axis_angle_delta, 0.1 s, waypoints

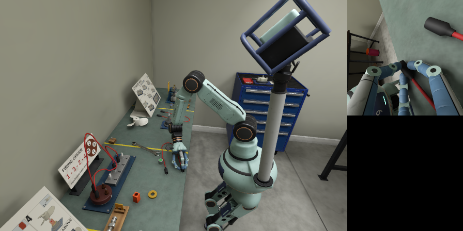R 309 64 16, -24 75 -62, 18 -59 -79, 18, tips 0 -17 147, 16 5 147, -16 5 147. Base. Camera 310 907 857, 6 -86 -50, -100 -8 2

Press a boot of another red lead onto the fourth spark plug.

position: 0.0 0.0 -0.3; rotation: -0.32 -0.50 -0.80 1.0; gripper: 1.5; thumb: 0.0 0.2 -0.2; index: -0.7 0.0 -0.3; middle: 0.7 0.0 -0.3
base: -0.1 0.0 0.0
